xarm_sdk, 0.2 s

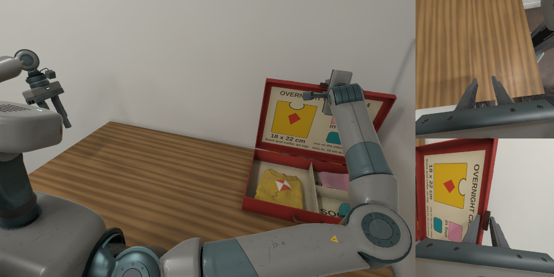R 756 -589 399, 99 1 -17, 17 0 99, 29. L 520 343 171, 0 -34 -94, -100 -1 1, 42. Base. Camera -206 -416 651, 85 21 -48, 27 -96 6
right.set_servo_cartesian([755.7, -589.1, 398.5, 99.7, 0.1, 90.6])
right.set_gripper_position(190)
left.set_servo_cartesian([520.3, 342.9, 170.5, 179.6, -19.9, -89.6])
left.set_gripper_position(276)
base.move(0.0, 0.0, 0.0)

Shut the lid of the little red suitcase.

right.set_servo_cartesian([756.4, -588.6, 399.0, 99.9, 0.1, 90.8])
right.set_gripper_position(247)
left.set_servo_cartesian([520.1, 342.9, 170.8, 179.7, -19.9, -89.6])
base.move(0.1, -0.3, 0.0)
